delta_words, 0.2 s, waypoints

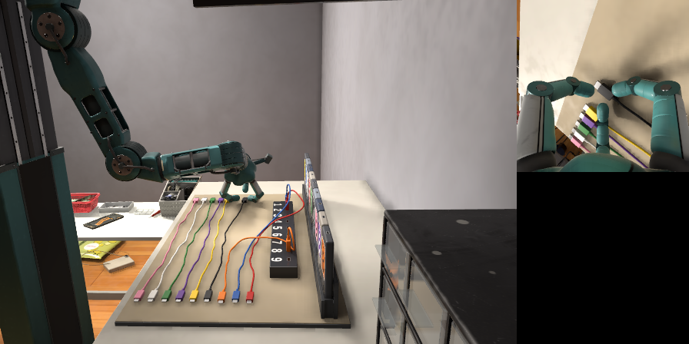R -54 412 1171, 6 89 45, -12 46 -88, 29, tips 0 -22 136, 20 12 137, -20 12 137. Base. Camera 436, -1 27 96, 100 3 0

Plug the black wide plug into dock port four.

R down 6 close 1t500500500i500500500m500500500 B500500500
